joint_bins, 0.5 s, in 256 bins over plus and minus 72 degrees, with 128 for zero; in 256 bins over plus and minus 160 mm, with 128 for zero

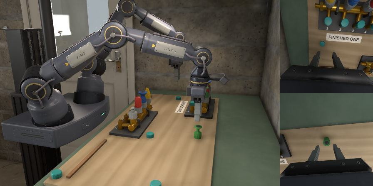R joints -28 69 -24 45 4 75 16, 628 -16 104, 0 0 -100, 1 -100 0, 46. L joints 1 27 -31 86 -4 60 -26, 461 430 144, 0 0 -100, 1 -100 0, 40. Torso joints 511. Base. Camera 715 -909 447, -32 91 -27, 94 33 -3

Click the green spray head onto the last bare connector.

129 130 128 127 128 127 128 106 128 128 128 128 128 128 128 93 128 128 128 128
